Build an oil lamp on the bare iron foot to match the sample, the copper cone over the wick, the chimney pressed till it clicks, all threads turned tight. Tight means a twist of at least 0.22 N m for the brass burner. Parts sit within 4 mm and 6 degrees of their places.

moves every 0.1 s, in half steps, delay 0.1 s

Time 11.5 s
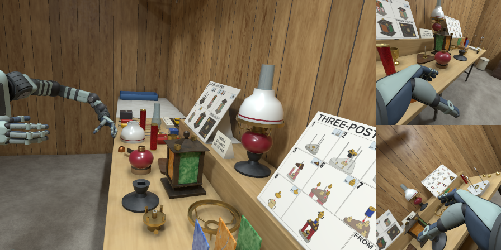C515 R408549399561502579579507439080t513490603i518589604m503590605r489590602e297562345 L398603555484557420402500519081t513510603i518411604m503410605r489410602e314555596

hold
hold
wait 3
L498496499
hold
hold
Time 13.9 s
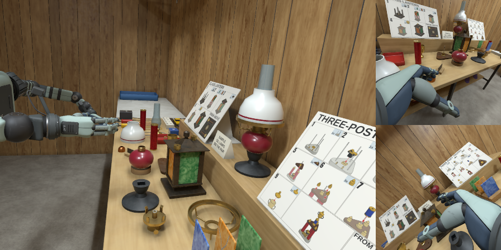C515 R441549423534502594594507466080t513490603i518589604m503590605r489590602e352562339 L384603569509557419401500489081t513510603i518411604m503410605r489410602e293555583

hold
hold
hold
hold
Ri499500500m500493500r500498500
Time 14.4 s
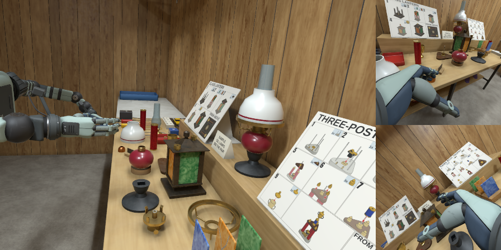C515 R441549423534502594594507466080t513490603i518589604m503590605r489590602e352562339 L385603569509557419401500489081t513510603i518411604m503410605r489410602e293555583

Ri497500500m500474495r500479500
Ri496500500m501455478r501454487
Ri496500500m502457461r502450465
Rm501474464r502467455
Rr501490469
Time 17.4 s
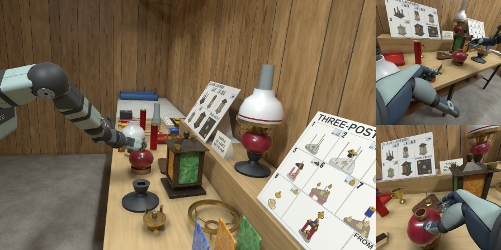C515 R454594498504555584600500495033t513508605i513570605m505537563r491534555e412523408 L385603569509557419401500489081t513510603i518411604m503410605r489410602e293555583

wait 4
R499498496
R499498494
hold
hold
R498498499
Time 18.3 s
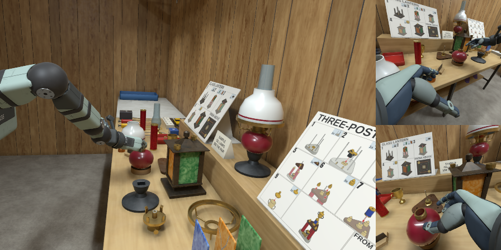C515 R454594498504555584600500495033t513508605i513570605m505537563r491534555e412522408 L385603569509557419401500489081t513510603i518411604m503410605r489410602e293555583

R499498502
R505506519
R509516537
R508526550
R506528550
R504524540
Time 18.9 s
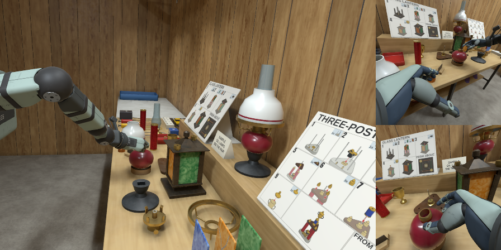C515 R456598506504555584600500495033t513508605i513570605m505537563r491534555e413528417 L385603569509557419401500489081t513510603i518411604m503410605r489410602e293555583

R500516527
R498508511
hold
hold
R498498499
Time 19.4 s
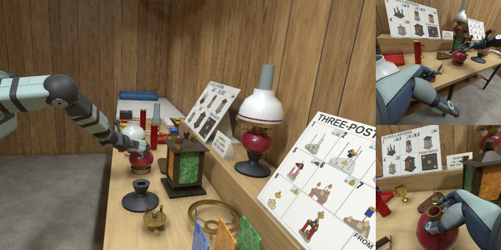C515 R457601511504555584600500495033t513508605i513570605m505537563r491534555e413531421 L385603569509557419401500489081t513510603i518411604m503410605r489410602e293555583

hold
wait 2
Rt500502500i500497500
Rt500503500i500495500
hold
Rt500503500i500495500
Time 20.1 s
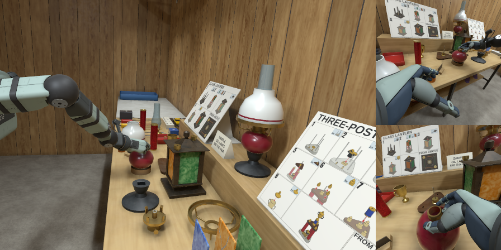C515 R456601512504555584600500495029t513510605i513566605m505537563r491534555e413530421 L385603569509557419401500489081t513510603i518411604m503410605r489410602e293555583

Rt500503500i500495500
Rt500503500i500495500
Rt500504500i500495500
Rt500505500i500495500
Rt500505500i500495500
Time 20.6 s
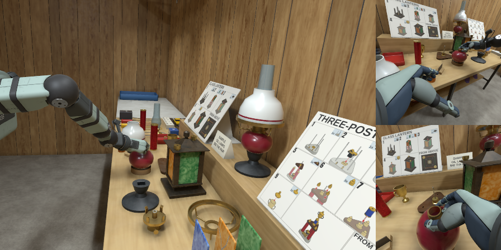C515 R457601512504555584600500495021t513515605i513560606m505537562r491534555e413530421 L385603569509557419401500489081t513510603i518411604m503410605r489410602e293555583

Rt500506500i500500499
Rt500502499i500498499
Rt500507498i501491498m500500499r500500499
Rt501513497i502484497m500500497r500500497
Rt501518496i502481495
R499492496m500500497
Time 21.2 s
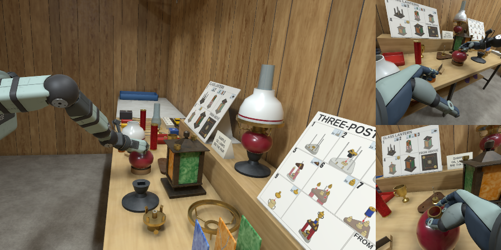C515 R457601512504555584600500495017t513518604i513558605m505537561r491534554e413531421 L385603569509557419401500489081t513510603i518411604m503410605r489410602e293555583

R497482497t501515497i502485496m500500497r500500498
R497468497t501509498i501490498r500500498
R500454498t502511497i502489497m500500497r500500498
R500442498t502513497i501487496r500500498
R499432496t502515497i502485496m500500497r500500498
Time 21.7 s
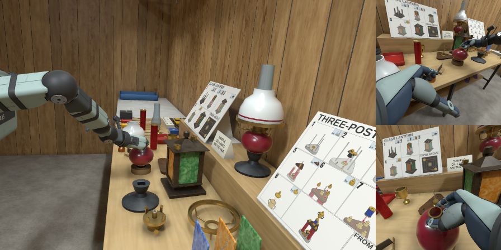C515 R457595512504555584600500495016t512518604i513558605m505537556r491534551e412525419 L385603569509557419401500489081t513510603i518411604m503410605r489410602e293555583

R497432497t503517496i503484495r500501498e490464486
R500438498i503483495r500501498e491470488
R500448498t503517496m500501499e492476492
R500458498m500501499r500501499
R497472497
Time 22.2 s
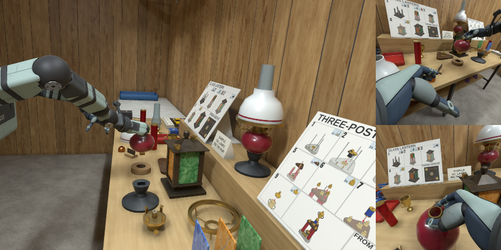C515 R457580512504555584600500495016t512518604i513557605m505537554r491535548e409517416 L385603569509557419401500489081t513510603i518411604m503410605r489410602e293555583

hold
hold
hold
hold
hold
